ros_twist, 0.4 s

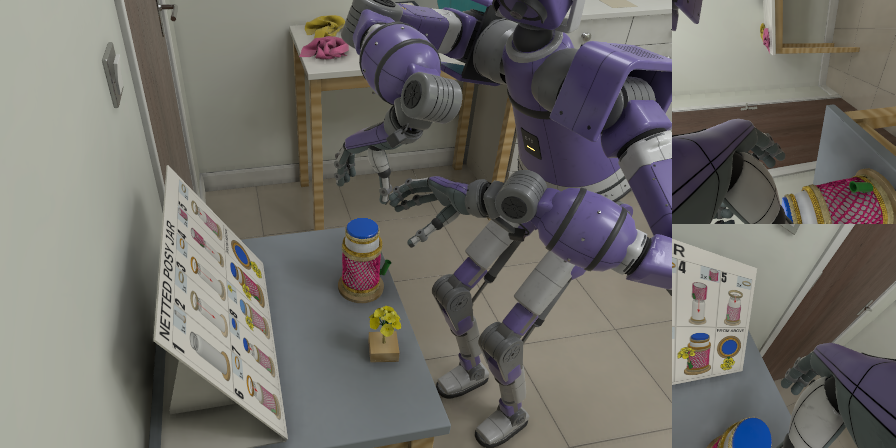R 493 49 1024, 3 0 -100, 37 -93 1, 77, tips 15 1 125, 22 92 126, 4 93 126, -13 93 122. L 413 78 937, 78 -29 -55, 31 95 -6, 90, tips 15 6 125, 21 -99 125, 4 -99 125, -12 -99 122. Camera 933 779 1588, -37 -70 -60, -88 47 0

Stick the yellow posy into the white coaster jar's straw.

right_twist: {linear: {x: 0.000, y: 0.000, z: 0.046}, angular: {x: 0.00, y: 0.00, z: 0.00}}
right_gripper: {position: 0.077}
right_thumb: {thumb_x: 0.000, thumb_y: 0.000, thumb_z: 0.000}
right_index: {index_x: 0.000, index_y: 0.000, index_z: 0.000}
right_middle: {middle_x: 0.000, middle_y: 0.000, middle_z: 0.000}
right_ring: {ring_x: 0.000, ring_y: 0.000, ring_z: 0.000}
left_twist: {linear: {x: -0.002, y: -0.001, z: 0.046}, angular: {x: 0.01, y: 0.01, z: 0.00}}
left_gripper: {position: 0.089}
left_thumb: {thumb_x: 0.000, thumb_y: 0.000, thumb_z: 0.000}
left_index: {index_x: 0.000, index_y: 0.000, index_z: 0.000}
left_middle: {middle_x: 0.000, middle_y: 0.000, middle_z: 0.000}
left_ring: {ring_x: 0.000, ring_y: 0.000, ring_z: 0.000}
